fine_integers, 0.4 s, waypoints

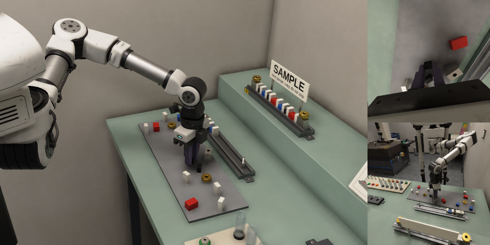R 688 -50 31, 1 0 -100, 99 16 1, 19. Base. Camera 5 -752 751, 58 63 -52, 74 -67 1
68777,-4959,3118,20265,23922,37,1901,0,0,0

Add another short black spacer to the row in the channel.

69424,-4841,7531,20775,23475,52,1102,23,5,1
